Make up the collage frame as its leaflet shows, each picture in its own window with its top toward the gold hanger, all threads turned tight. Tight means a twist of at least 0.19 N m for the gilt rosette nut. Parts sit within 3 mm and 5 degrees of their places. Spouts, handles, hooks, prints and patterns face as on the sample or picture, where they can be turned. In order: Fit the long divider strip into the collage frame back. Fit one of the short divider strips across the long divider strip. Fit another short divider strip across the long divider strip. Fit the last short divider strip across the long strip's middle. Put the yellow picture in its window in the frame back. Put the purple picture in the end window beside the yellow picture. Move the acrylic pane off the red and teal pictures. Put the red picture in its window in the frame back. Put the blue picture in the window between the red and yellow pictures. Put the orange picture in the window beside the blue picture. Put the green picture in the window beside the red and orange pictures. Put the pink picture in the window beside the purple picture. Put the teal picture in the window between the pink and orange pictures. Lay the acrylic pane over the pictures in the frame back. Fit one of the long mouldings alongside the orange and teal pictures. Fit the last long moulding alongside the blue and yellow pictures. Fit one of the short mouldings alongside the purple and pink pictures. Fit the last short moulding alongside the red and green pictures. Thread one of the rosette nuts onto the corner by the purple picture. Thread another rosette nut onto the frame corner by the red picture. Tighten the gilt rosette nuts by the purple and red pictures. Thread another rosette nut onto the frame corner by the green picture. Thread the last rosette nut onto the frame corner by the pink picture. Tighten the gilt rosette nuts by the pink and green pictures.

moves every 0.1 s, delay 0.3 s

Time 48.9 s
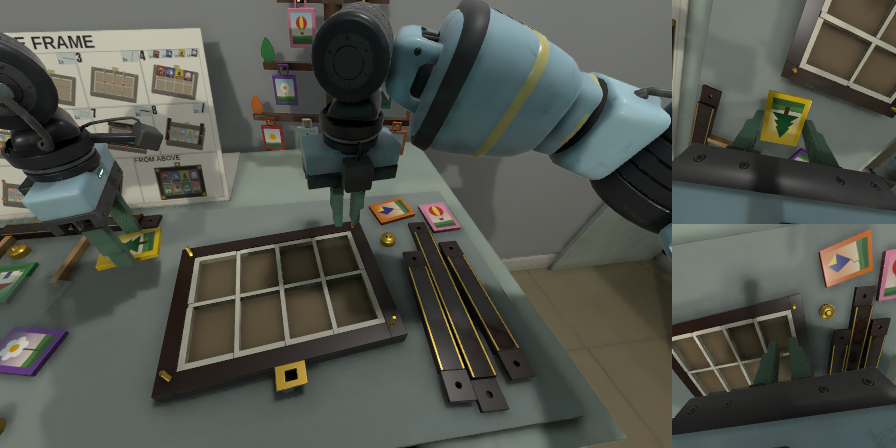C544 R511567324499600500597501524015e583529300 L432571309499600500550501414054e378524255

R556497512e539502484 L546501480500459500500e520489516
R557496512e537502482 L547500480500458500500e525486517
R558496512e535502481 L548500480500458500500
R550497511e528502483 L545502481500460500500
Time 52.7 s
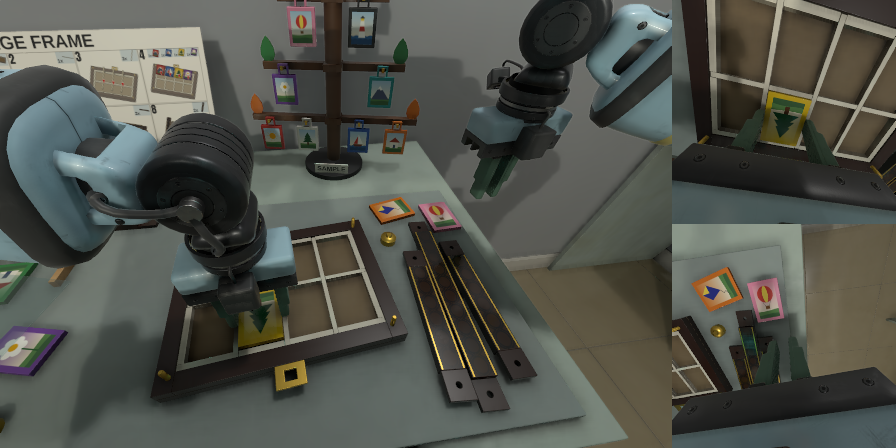C544 R559564334500600500597500525015e615530286 L475582292500600500597500525054e402518273

L501500499
L501500500
L500501501
L500502501
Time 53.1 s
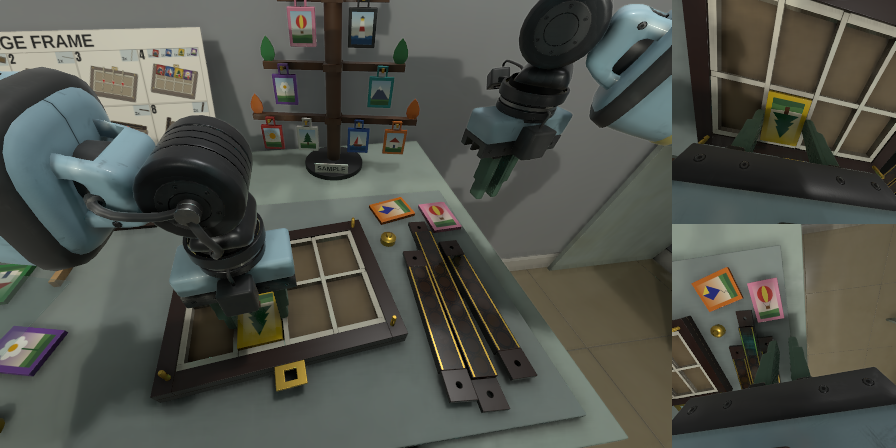C544 R559564334500600500597500525015e615530286 L475582292500600500597500525054e402518273

L500502500
hold
hold
hold
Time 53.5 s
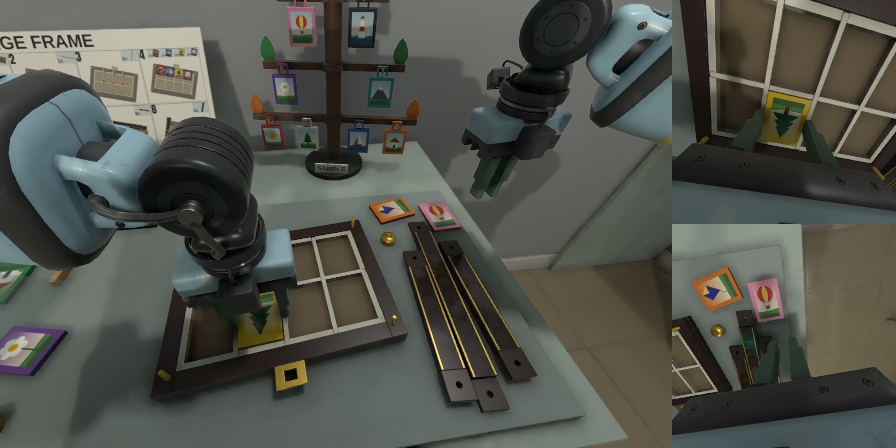C544 R559564334500600500597500525015e615530286 L475583292500600500597500525054e402518273

L500500500500500500510
L500500500500500500506
hold
hold
L500493500
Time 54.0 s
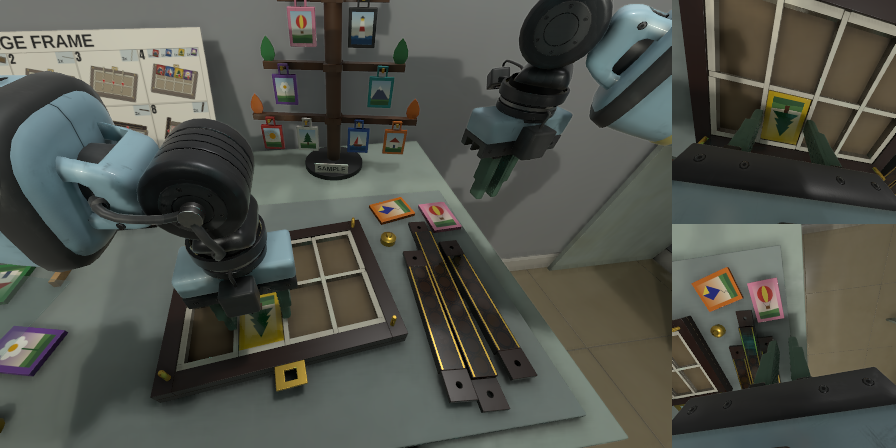C544 R559564334500600500597500525015e615530286 L475583292500600500597500525060e402518273

L500478500
L492470500500506500507
L476474498500518500500
L460484495500530500500
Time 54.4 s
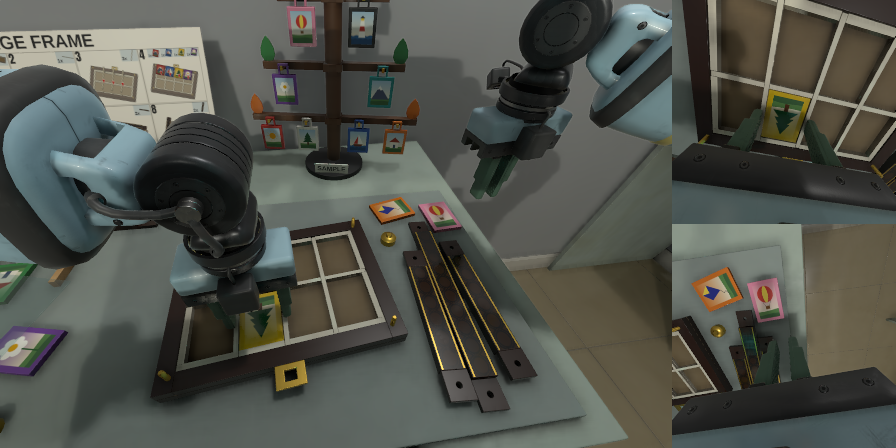C544 R559564334500600500597500525015e615530286 L475579292500600500597500525060e402516272

L448493493500539500500e457509470
L443498493499543500500e455513465
L444500493499543500500e459515463
L446500494500542500500e463515461
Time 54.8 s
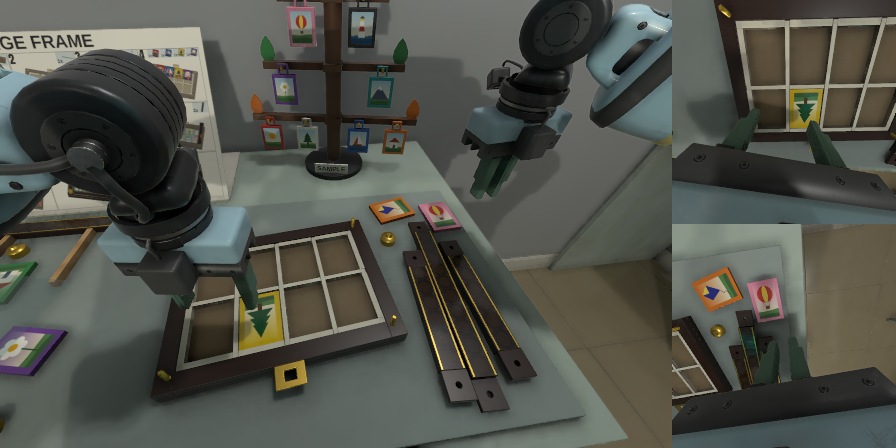C544 R559564334500600500597500525015e615530286 L460571290500600501599500485067e388517263

L447500494500541500500e469514461
L447500494500541500500e471516459
L447499494500541500500e475513458
L447500493500541500500
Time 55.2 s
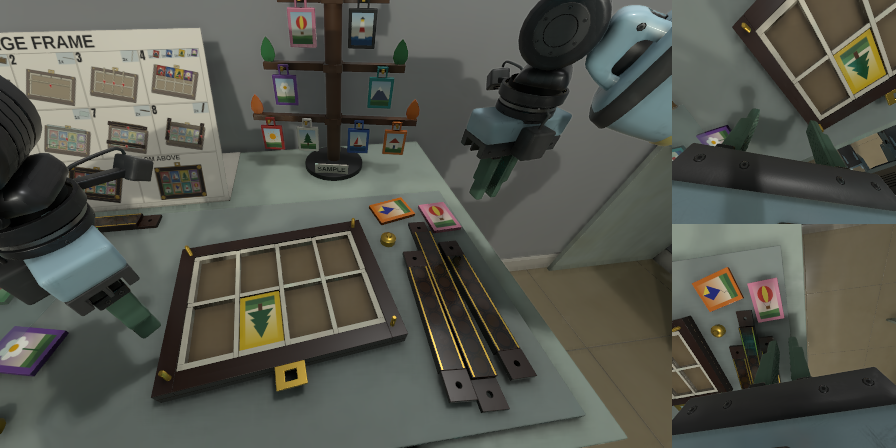C544 R559564334500600500597500525015e615530286 L436571287500600500571500430067e372523245

L449501494500540500500
L451505494500538501500
L466514496500527501500
L484524498500513500500
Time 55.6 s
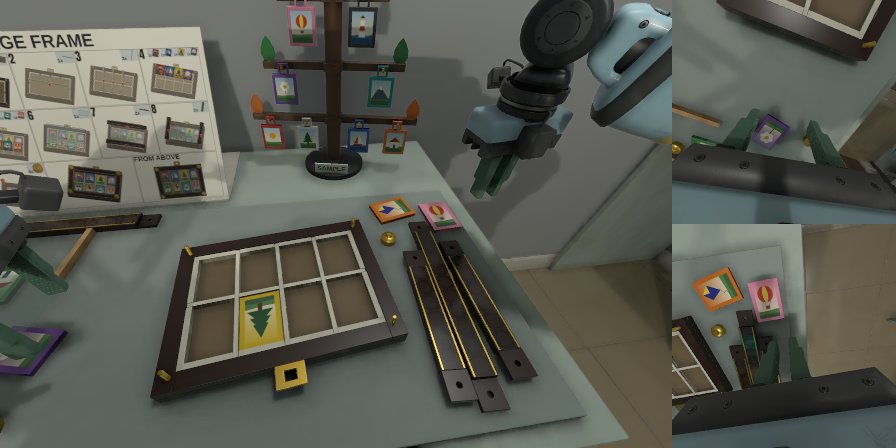C544 R559564334500600500597500525015e615530286 L413571283501600500519500402067e362529227

L496520500
L500509500500501500500
hold
hold
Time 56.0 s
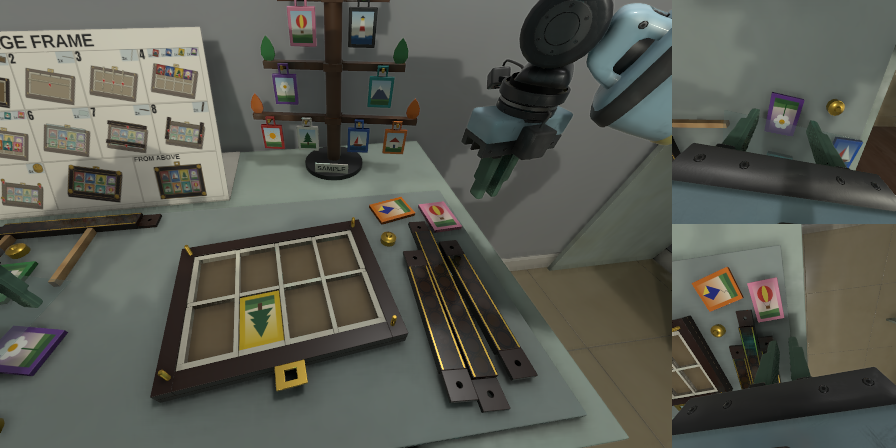C544 R559564334500600500597500525015e615530286 L403578282500600500494500400067e360534219

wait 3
L500508500
L499516499
L499519499
L500517500500499500500
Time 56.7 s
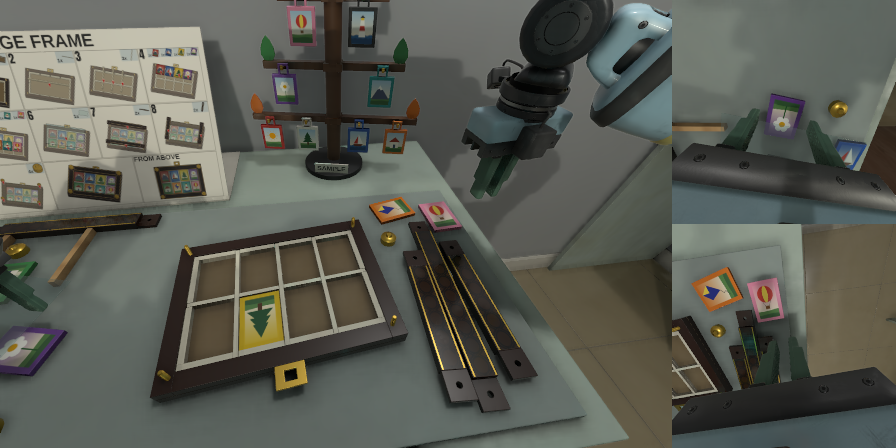C544 R559564334500600500597500525015e615530286 L404579282500600500493500400067e360534219

L500510500
hold
L500500500
L500500500500500500485
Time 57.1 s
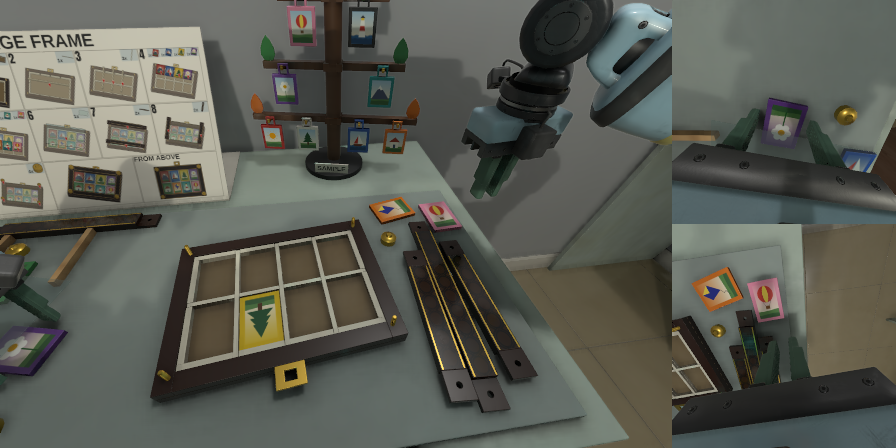C544 R559564334500600500597500525015e615530286 L403586282500600500494500400067e360536219

hold
hold
L500500500500500500496
hold
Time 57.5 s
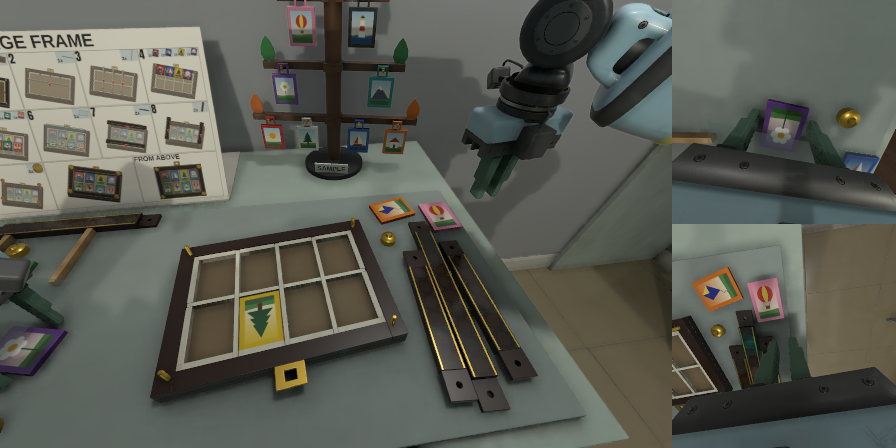C544 R559564334500600500597500525015e615530286 L403587282500600500494500400054e360536219

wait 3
L509499499e501495505
L518499498
L523499498
L521497498
L513484499
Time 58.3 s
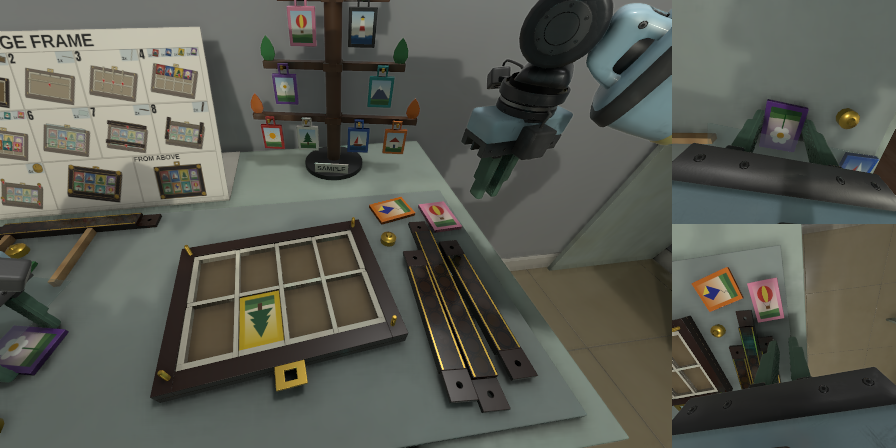C544 R559564334500600500597500525015e615530286 L407586281500600500494500400054e360535221

L506470500500499500500
L509464502500491500500
L517468503500480501500
L527481506500469501500e511485525
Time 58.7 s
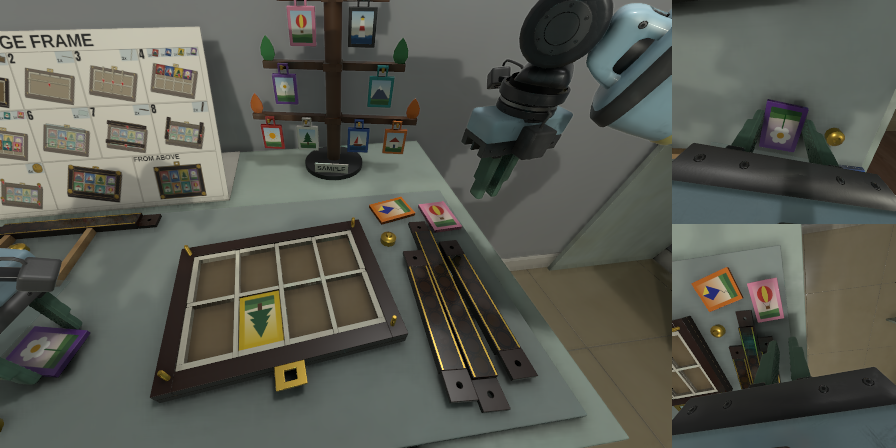C544 R559564334500600500597500525015e615530286 L413580281500600500495500400054e361532225

L534493508500460500500e514485529
L538499508500455500500
L539500508500454500500
L540500508500453500500
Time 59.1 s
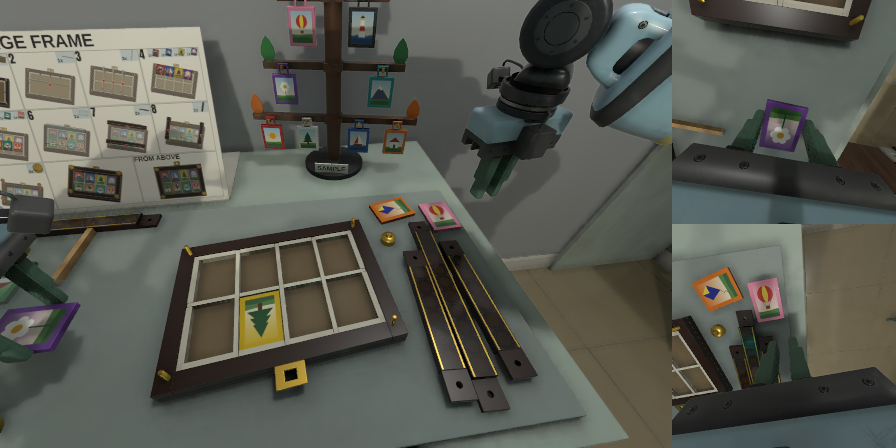C544 R559564334500600500597500525015e615530286 L422571283499600500529500404054e366526235

L540501508500453500500e523487531
L540501508501453500500e526484529
L539500508501454500500
L537503508500455500500
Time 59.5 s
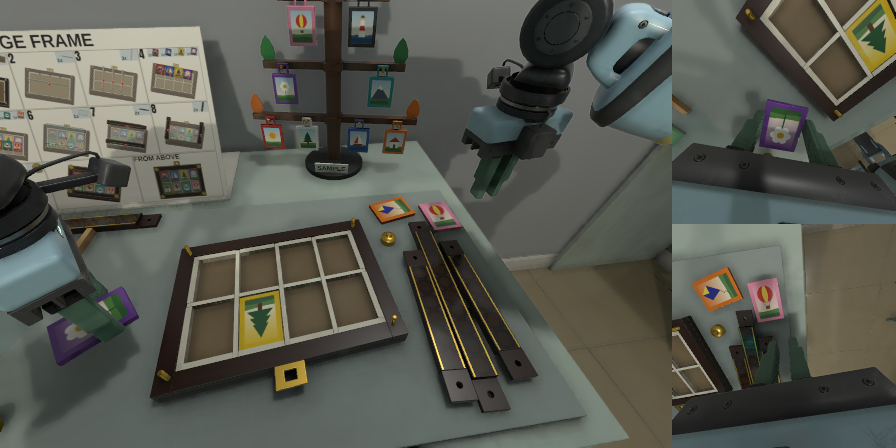C544 R559564334500600500597500525015e615530286 L441571287499600499588500453054e375522250

L533507507500460500500
L521519504500474500500
L508527501500489500500
L501520500
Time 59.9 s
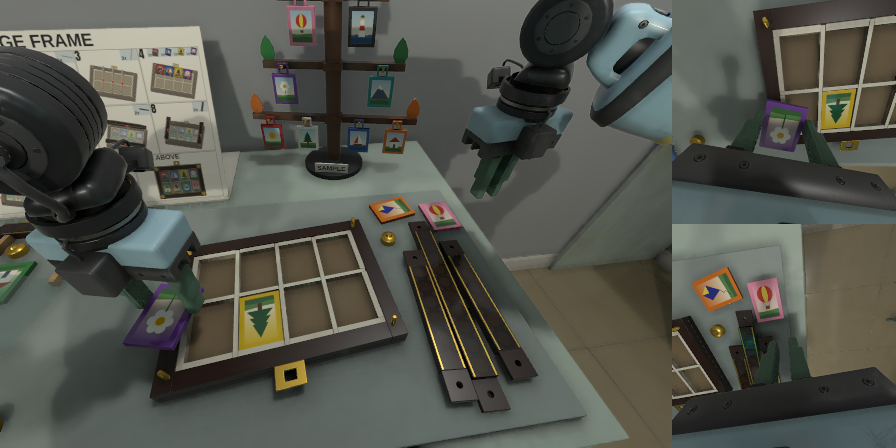C544 R559563334500600500597500525015e615530286 L456571291499600500600501509054e387517262

hold
hold
hold
hold
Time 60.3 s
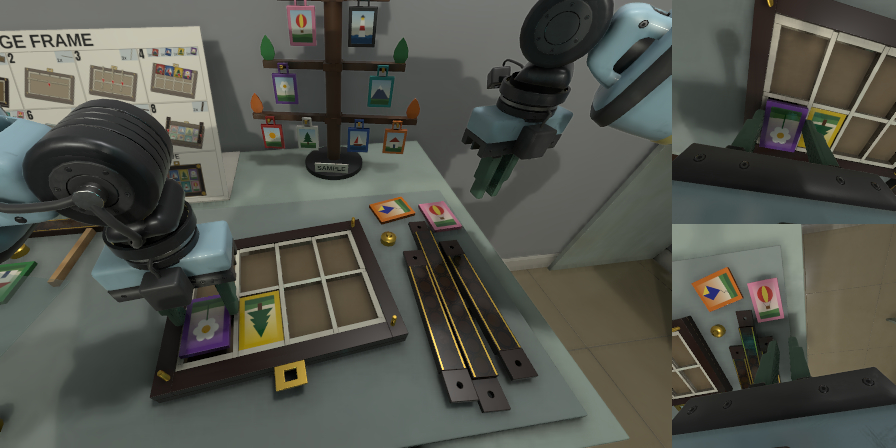C544 R559563334500600500597500525015e615529286 L460580291499600500597501525054e388520264

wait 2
L500501500
L501502500
L501503499
L500503499e499498499
L500504500
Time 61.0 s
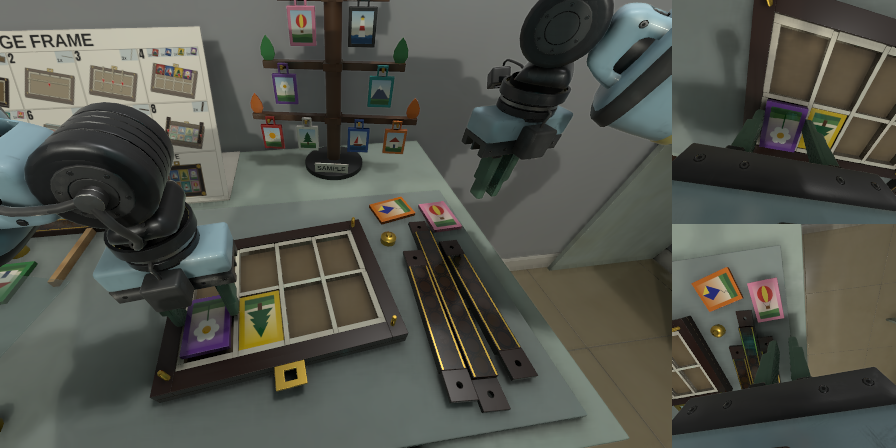C544 R559563334500600500597500525015e615530286 L459580291499600500597501525054e388520264

L500504501
L500503500
hold
hold
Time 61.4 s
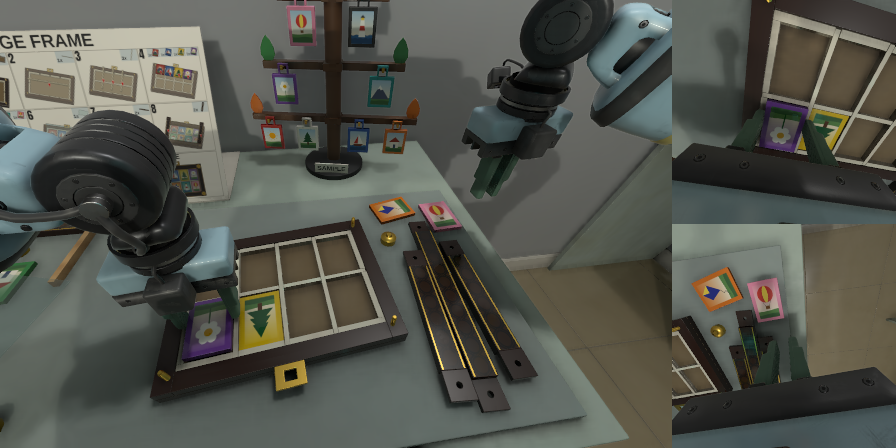C544 R559563334500600500597500525015e615530286 L460582291500600500597501525054e389520264

L500500500500500500510
L500500500500500500506
hold
hold
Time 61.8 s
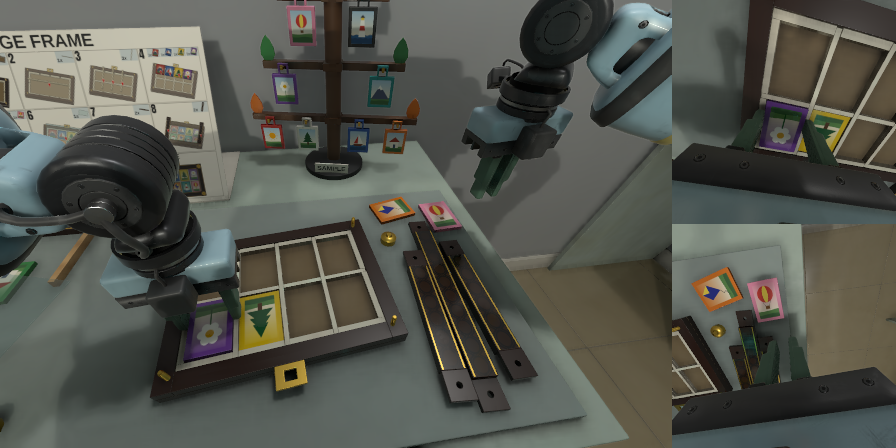C544 R559564334500600500597500525015e615530286 L460582291499600500597501525055e388520264

L500493500
L500481500
L500472502500504500500
L500469505501512500500
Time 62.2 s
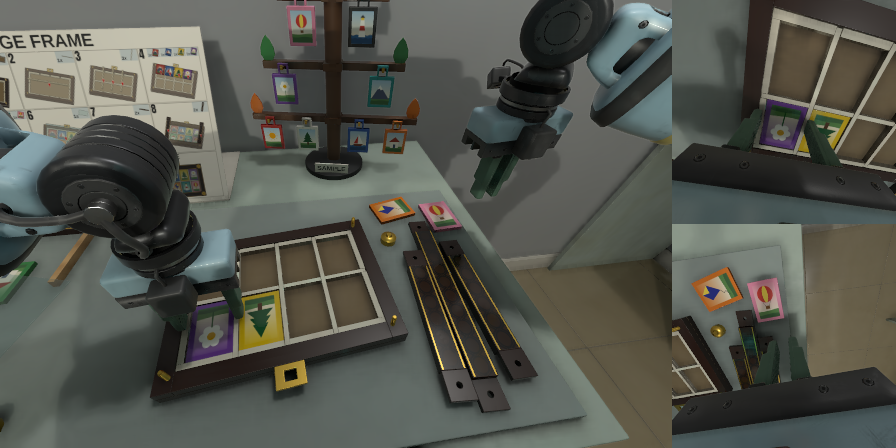C544 R559564334500600500597500525015e615530286 L460582291499600499597501525060e389520264

L501476510501521500500
L501487514500531500500e505496503
L501495517500537500460
L501498518501539499460
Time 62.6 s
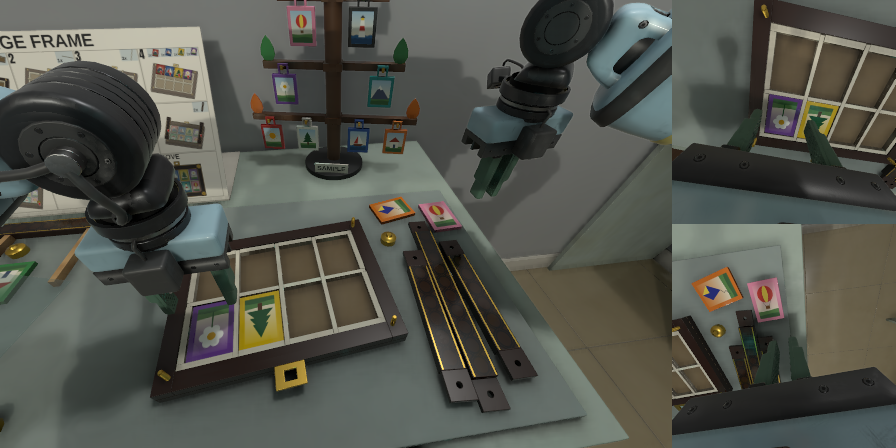C544 R559564334500600500597500525015e615530286 L460570293499600501599501513060e389516263

L501499518501539499460
L501498518501540499460
L501498516501536499471
L501498512500528499500e505502504
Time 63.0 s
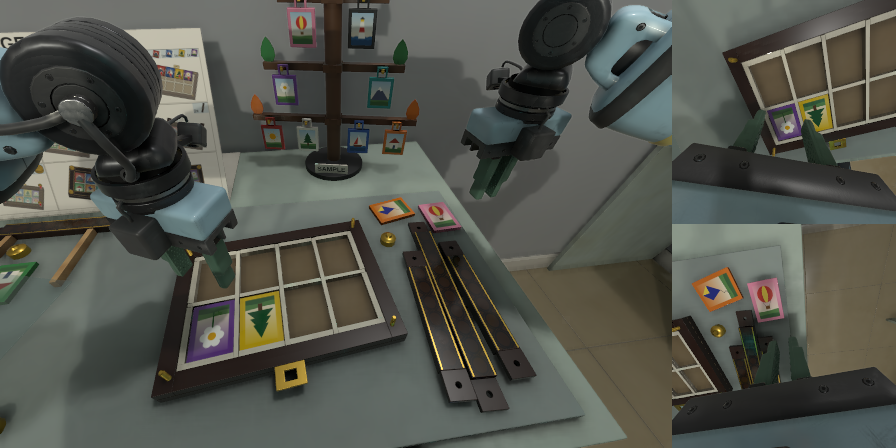C544 R559564334500600500597500525015e615530286 L460568300500600501592500460037e391518266

L501499508500518500500
hold
hold
L500500500500500500500
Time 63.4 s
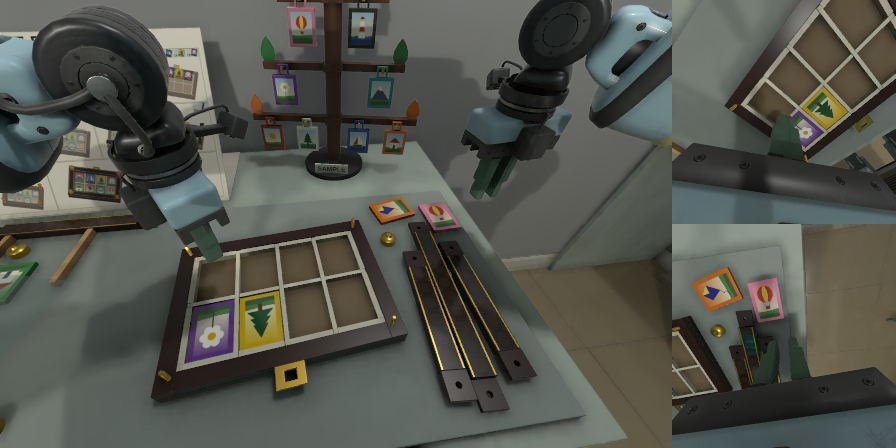C544 R559564334500600500597500525015e615530286 L460567306502600501563500422000e393520268

hold
hold
B500500502
B500500510
B500500521
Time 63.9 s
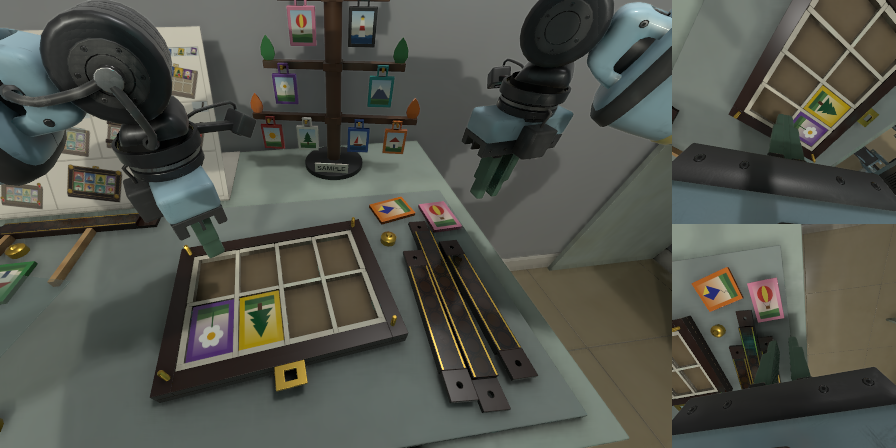C544 R559563334500600500597500525015e615530286 L460567306502600501560500420000e393520268

L499500500 B500501532
B500501542
B500501551
B500501559
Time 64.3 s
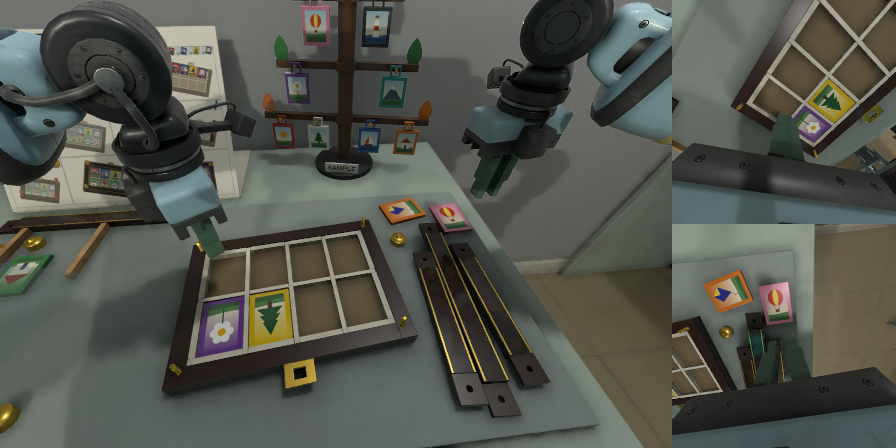C544 R559564334500600500597500525015e615530286 L460567306502600501560500420000e393520268

B500501566
B500501571
B500501575
B500501578
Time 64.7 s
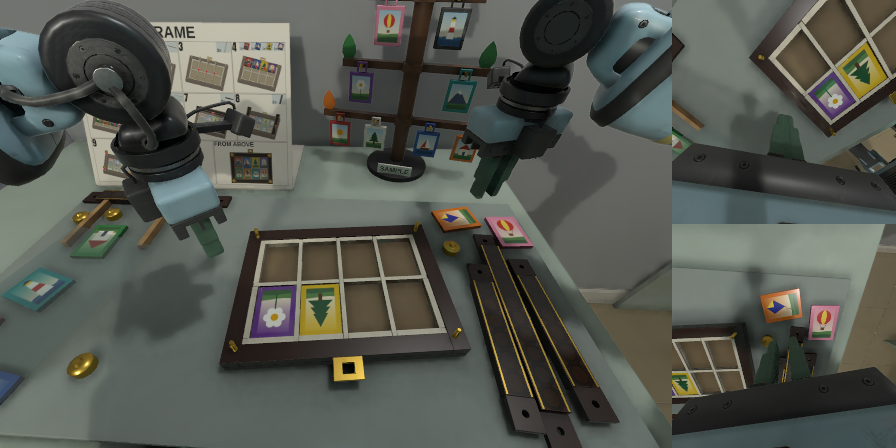C544 R559563334500600500597500525015e615530286 L460567306502600501560500420000e393520268

B500501578
B501501579
B501501575
B500501571
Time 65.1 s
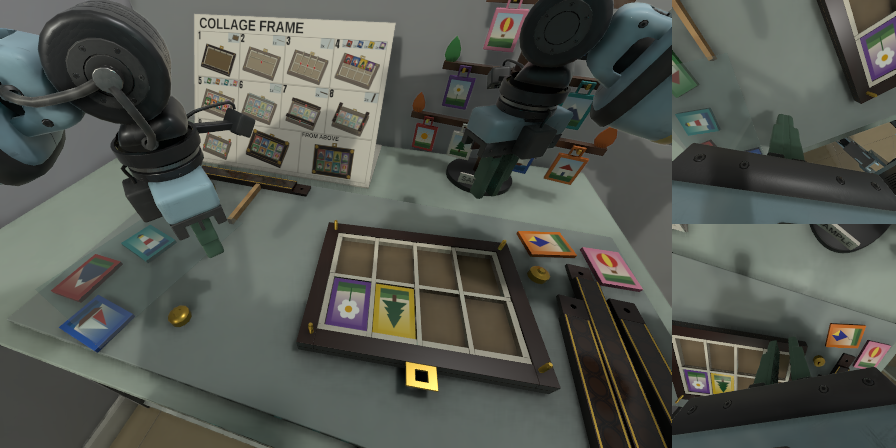C544 R559563334500600500597500525015e618530283 L460567306502600501560500420000e396520271

B500501566
B500501560
B500501552
B500501542
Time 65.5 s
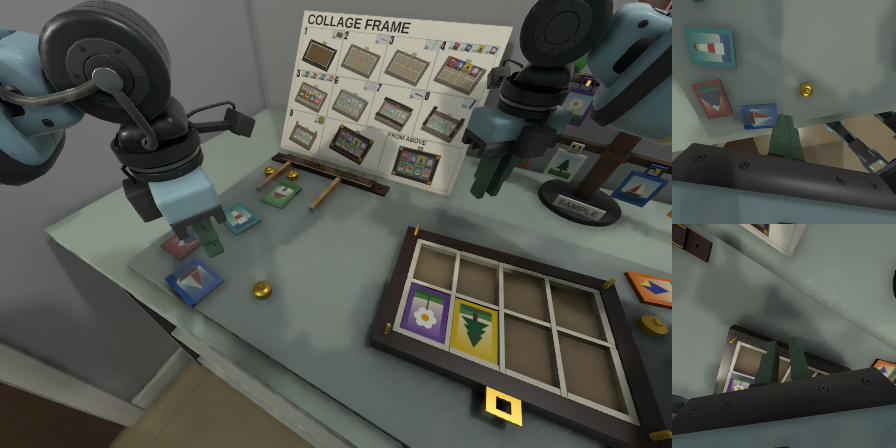C544 R559563334500600500597500524015e615530286 L460567306502600501560500420000e393520268

B500500533
B500500523
B500500511
hold
